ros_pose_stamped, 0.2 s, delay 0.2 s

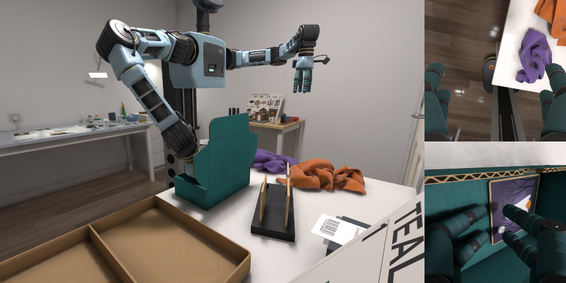R 314 -372 29, 11 57 -82, 16 80 58, 17, tips 19 -17 131, 19 16 131, -19 17 131, -19 -16 131. L 506 83 320, 0 0 -100, 0 -100 0, 112, tips 19 66 131, 19 -66 131, -19 -66 131, -19 66 131. Base. Camera 643 -902 331, -50 83 -25, 86 52 -1
right_pose: {position: {x: 0.3136, y: -0.3723, z: 0.0294}, orientation: {x: 0.093, y: 0.949, z: 0.301, w: 0.026}}
right_gripper: {position: 0.0167}
right_thumb: {thumb_x: 0.0186, thumb_y: -0.0168, thumb_z: 0.1307}
right_index: {index_x: 0.0186, index_y: 0.0161, index_z: 0.1308}
right_middle: {middle_x: -0.0186, middle_y: 0.0166, middle_z: 0.1308}
right_ring: {ring_x: -0.0186, ring_y: -0.0164, ring_z: 0.1310}
left_pose: {position: {x: 0.5060, y: 0.0834, z: 0.3204}, orientation: {x: -1.000, y: 0.000, z: 0.001, w: 0.001}}
left_gripper: {position: 0.1117}
left_thumb: {thumb_x: 0.0186, thumb_y: 0.0661, thumb_z: 0.1310}
left_index: {index_x: 0.0186, index_y: -0.0661, index_z: 0.1310}
left_middle: {middle_x: -0.0186, middle_y: -0.0661, middle_z: 0.1310}
left_ring: {ring_x: -0.0186, ring_y: 0.0661, ring_z: 0.1310}
base: {forward: 0.0000, left: 0.0000, turn_left: 0.000}

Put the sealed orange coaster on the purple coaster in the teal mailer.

right_pose: {position: {x: 0.3135, y: -0.3749, z: 0.0403}, orientation: {x: 0.094, y: 0.949, z: 0.299, w: 0.026}}
right_gripper: {position: 0.0169}
right_thumb: {thumb_x: 0.0186, thumb_y: -0.0174, thumb_z: 0.1306}
right_index: {index_x: 0.0186, index_y: 0.0160, index_z: 0.1306}
right_middle: {middle_x: -0.0186, middle_y: 0.0169, middle_z: 0.1307}
right_ring: {ring_x: -0.0186, ring_y: -0.0162, ring_z: 0.1309}
left_pose: {position: {x: 0.5059, y: 0.0836, z: 0.3204}, orientation: {x: -1.000, y: -0.001, z: 0.001, w: 0.001}}
base: {forward: 0.0000, left: -0.0001, turn_left: 0.000}
